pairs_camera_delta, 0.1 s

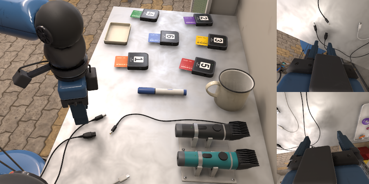R -101 255 356, -1 69 72, -14 71 -69, 94. L -128 45 582, -1 69 72, 17 71 -68, 32. Camera 531, 1 -69 -72

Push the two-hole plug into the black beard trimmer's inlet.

R: position x=+0 y=+0 z=+0 | L: position x=-3 y=+16 z=+4 rotation rx=-0.2 ry=-1.4 rz=-0.8
